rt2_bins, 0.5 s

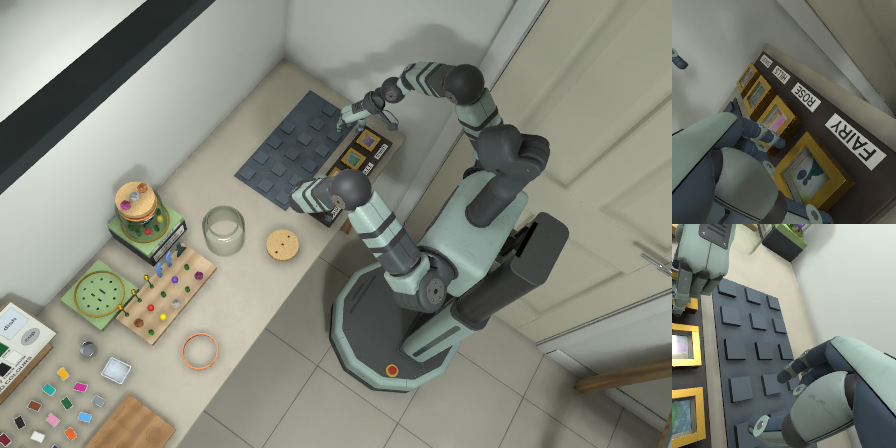R 481 -150 148, 0 0 -100, 76 64 0, 25, tips 13 13 105, 12 65 105, 5 37 62, -8 34 56. L 438 31 43, 1 0 -100, 1 100 0, 49, tips 13 3 105, 13 -81 105, 5 -36 62, -8 -34 55. Base. Camera 175 720 1526, 11 -39 -91, -82 -55 14

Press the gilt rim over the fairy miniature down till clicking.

0 128 128 128 128 128 128 176 128 128 128 128 128 128 128 128 128 128 128 128 128 127 131 128 128 128 100 128 128 128 128 128 128 128 128 128 128 128 128 128 128 128
